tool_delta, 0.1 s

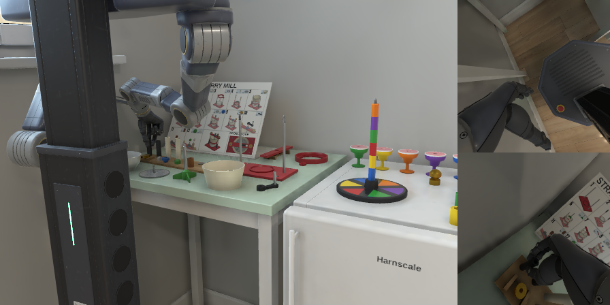R -309 311 1533, 0 100 0, 31 0 95, 8, tips 15 35 124, 24 59 126, 7 57 125, -9 40 63, -21 39 57. L -413 640 1164, -23 74 -63, -26 -67 -70, 96, tips 15 12 123, 21 -106 124, 4 -106 125, -13 -107 122, -28 -104 102. Base. Camera 1218, -1 23 97, 100 3 0

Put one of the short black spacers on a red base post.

R500500495500500500492t503521492i498489496m500491495r500500498l501501498 L500500500500500500500
